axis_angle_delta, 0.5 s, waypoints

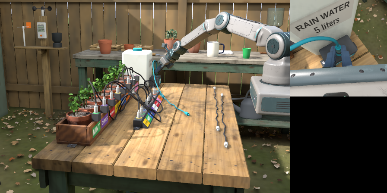R 697 -542 98, 64 -30 -70, -42 -91 1, 12. Base. Camera 324 1576 487, 20 -95 -25, -98 -21 1

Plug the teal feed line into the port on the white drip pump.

position: 0.1 0.1 -2.7; rotation: 0.47 0.88 -0.08 0.4; gripper: 0.0
base: 0.0 0.0 0.0
